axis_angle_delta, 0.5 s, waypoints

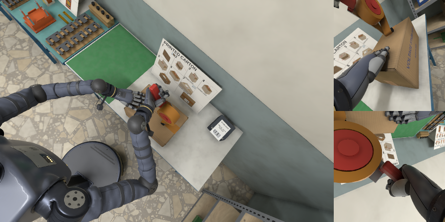R 632 -246 1224, 90 -42 11, 39 70 -60, 0, tips 21 57 109, 21 38 77, 5 34 74, -9 29 71, -19 32 82. L 541 -85 955, 12 -24 -96, -41 87 -26, 30, tips 55 -104 74, 26 -143 98, 4 -154 102, -18 -145 97, -40 -123 85. Base. Camera 314 -335 1969, 30 6 -95, 56 -82 13

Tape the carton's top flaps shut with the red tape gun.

right position: 0.5 2.7 -0.6; rotation: -0.96 0.25 0.14 1.1; thumb: 0.6 1.7 -1.2; index: -0.2 -0.5 -0.2; middle: 0.0 0.1 -0.1; ring: 0.0 0.0 -0.1; little: 0.3 -0.1 -0.2
left position: -1.4 -0.4 1.3; rotation: 0.10 0.03 0.99 5.8; gripper: 2.4; thumb: 0.0 0.0 0.0; index: 0.0 0.0 -0.1; middle: -0.1 0.7 0.8; ring: 0.0 0.0 0.1; little: 0.0 0.1 0.1
base: 0.0 0.0 0.0
